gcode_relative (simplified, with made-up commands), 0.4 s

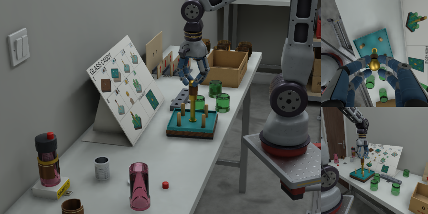R 600 -156 1005, 0 0 -100, 68 -74 0, 14, tips 19 -15 146, 18 15 147, -18 15 146, -18 -15 146. Base. Camera 1241 1463 1672, -28 -87 -40, -95 31 -2

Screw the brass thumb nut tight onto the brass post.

G91 G1 X0.0 Y0.0 Z0.0 A-0.1 B0.0 C45.2 S14.1
